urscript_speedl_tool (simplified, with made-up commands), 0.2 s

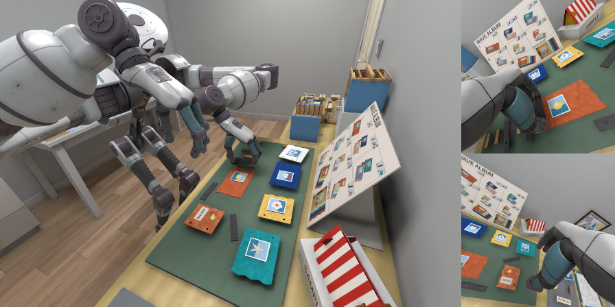R -123 215 409, 0 100 0, 81 0 -59, 79, tips 21 8 153, 30 108 155, 6 108 155. L 11 444 655, 0 100 -1, -94 0 34, 60, tips 21 -19 153, 30 -105 155, 6 -93 154. Camera 506, -4 53 85, 100 7 0

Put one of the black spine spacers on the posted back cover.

right: speedl(in_tool([0.000, 0.000, 0.000, 0.00, 0.00, 0.00]), a=5)
right: rq_move(86)
right: set_thumb([0.000, 0.000, 0.000])
right: set_index([0.000, 0.000, 0.000])
right: set_middle([0.000, 0.000, 0.000])
left: speedl(in_tool([0.000, 0.000, 0.016, 0.00, 0.00, 0.00]), a=5)
left: rq_move(159)
left: set_thumb([0.000, 0.000, 0.000])
left: set_index([0.000, 0.000, 0.000])
left: set_middle([0.000, 0.000, 0.000])
